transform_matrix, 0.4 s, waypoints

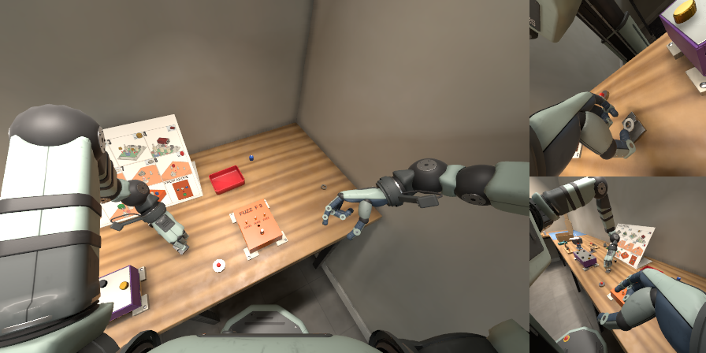R 315 -162 231, -63 44 -64, 58 82 0, 28, tips 13 11 105, 13 67 105, 5 36 62, -8 34 55. L 354 267 31, -1 -1 -100, 58 81 -2, 16, tips 14 -19 90, 14 -59 91, 5 -37 62, -8 -34 56. Base. Head 0 52. Camera 130 -1 646, 62 0 -78, 0 -100 0
right matrix: -0.523 0.576 -0.628 0.315 0.372 0.817 0.440 -0.162 0.767 -0.003 -0.642 0.231; gripper: 0.028; thumb: 0.013 0.011 0.105; index: 0.013 0.067 0.105; middle: 0.005 0.036 0.062; ring: -0.008 0.034 0.055
left matrix: -0.813 0.582 -0.011 0.354 0.582 0.813 -0.012 0.267 0.002 -0.016 -1.000 0.031; gripper: 0.016; thumb: 0.014 -0.019 0.090; index: 0.014 -0.059 0.091; middle: 0.005 -0.037 0.062; ring: -0.008 -0.034 0.056
base: 0.000 0.000 0.000
head: -0.001 0.900

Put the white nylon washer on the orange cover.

right matrix: -0.523 0.576 -0.628 0.316 0.372 0.817 0.440 -0.162 0.767 -0.003 -0.642 0.230; index: 0.013 0.068 0.105; middle: 0.005 0.037 0.063
left matrix: -0.814 0.581 -0.007 0.352 0.581 0.814 -0.013 0.267 -0.002 -0.014 -1.000 0.011; gripper: 0.017; index: 0.014 -0.060 0.091; middle: 0.005 -0.037 0.063
base: -0.001 0.000 0.000
head: -0.015 0.894
